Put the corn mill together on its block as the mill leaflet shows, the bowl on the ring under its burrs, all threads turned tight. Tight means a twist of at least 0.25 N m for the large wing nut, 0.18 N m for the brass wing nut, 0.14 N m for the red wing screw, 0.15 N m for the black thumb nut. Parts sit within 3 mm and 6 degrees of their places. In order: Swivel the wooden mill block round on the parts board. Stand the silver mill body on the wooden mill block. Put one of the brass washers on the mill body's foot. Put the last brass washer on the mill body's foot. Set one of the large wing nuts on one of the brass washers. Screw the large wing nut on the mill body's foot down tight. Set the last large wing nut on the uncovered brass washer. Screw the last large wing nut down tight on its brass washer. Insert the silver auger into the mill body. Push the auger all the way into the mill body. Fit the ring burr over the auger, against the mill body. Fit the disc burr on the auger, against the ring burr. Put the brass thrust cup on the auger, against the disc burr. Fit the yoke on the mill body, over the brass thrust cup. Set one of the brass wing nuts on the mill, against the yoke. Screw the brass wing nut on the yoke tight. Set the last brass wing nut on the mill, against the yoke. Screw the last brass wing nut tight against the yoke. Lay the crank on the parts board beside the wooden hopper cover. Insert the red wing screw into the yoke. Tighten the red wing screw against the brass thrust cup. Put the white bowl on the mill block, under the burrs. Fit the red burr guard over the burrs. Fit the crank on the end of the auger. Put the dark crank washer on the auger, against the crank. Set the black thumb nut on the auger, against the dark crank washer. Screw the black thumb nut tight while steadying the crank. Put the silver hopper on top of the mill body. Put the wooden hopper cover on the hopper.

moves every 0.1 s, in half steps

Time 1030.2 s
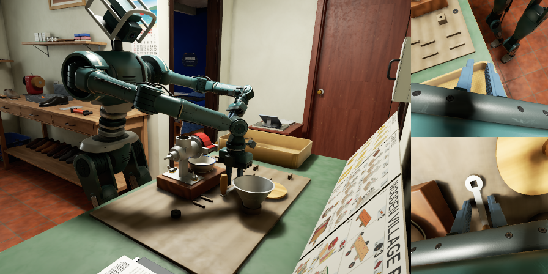C516 R529611476501600502579501439030e457535468 L529583586448572454456523587021e496538654

R500516500
R500506500
hold
R500500500500500500470
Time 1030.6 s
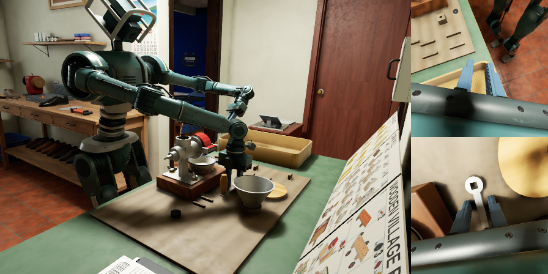C516 R529613476501600502579500439029e457536468 L529583586448572454456523587021e496538654

hold
R500500500
hold
R501498498
